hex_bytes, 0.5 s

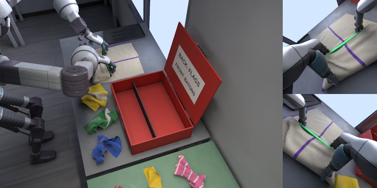R -266 1216 1170, -13 99 -6, 90 14 41, 117, tips 22 -12 153, 30 125 155, 6 126 155. L -329 1217 1368, -14 99 -2, -96 -14 -23, 117, tips 22 11 153, 30 -126 155, 6 -127 154. Base. Camera 1254, 0 78 63, 100 0 0

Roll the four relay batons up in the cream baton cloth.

7F384E7CE8C67FF80225D8068457FF8017C28028007B57FD7F47C17C573080480D2AD7F97698277FD842814801836802800800800
